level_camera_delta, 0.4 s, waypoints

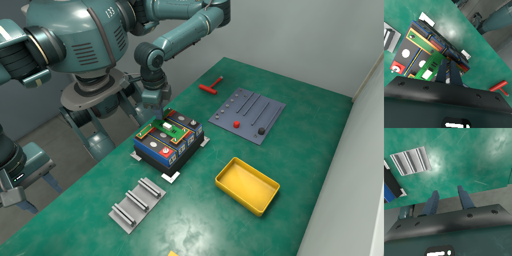R -335 434 210, 0 100 0, -59 0 -81, 46. L -127 499 526, -2 100 1, 17 0 99, 9. Base. Camera 1425, -3 73 68, 100 4 0

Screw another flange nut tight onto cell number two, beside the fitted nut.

R500500500 L500500500498605501491
